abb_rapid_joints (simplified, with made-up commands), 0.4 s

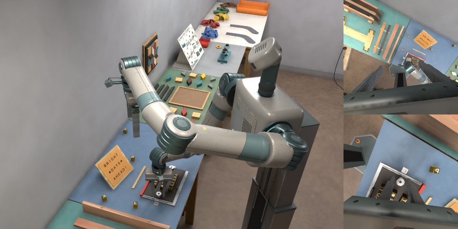R joints 11 14 -28 113 -161 116 139, 447 -156 39, 0 0 -100, 97 -25 0, 41. L joints 107 1 -80 78 105 -103 81, 569 -103 544, 0 0 -100, 0 -100 0, 128. Torso joints 934. Base. Camera 729 989 1359, -23 -79 -57, -96 26 3
T_ROB_R: MoveAbsJ [10.8,13.8,-28.1,113.4,-161.0,115.5,139.2], v10, fine, tool0;
T_ROB_R: g_MoveTo 41.2;
T_ROB_L: MoveAbsJ [106.8,0.9,-79.7,78.2,104.6,-103.4,80.5], v10, fine, tool0;
T_ROB_L: g_MoveTo 128.0;
Set_torso [934.2];
Set_base [0.0,0.0,0.0];

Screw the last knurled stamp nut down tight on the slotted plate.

T_ROB_R: MoveAbsJ [21.1,26.5,-46.6,113.4,-145.4,106.4,118.9], v200, fine, tool0;
T_ROB_L: MoveAbsJ [106.8,0.9,-79.8,78.2,104.6,-103.4,80.5], v10, fine, tool0;
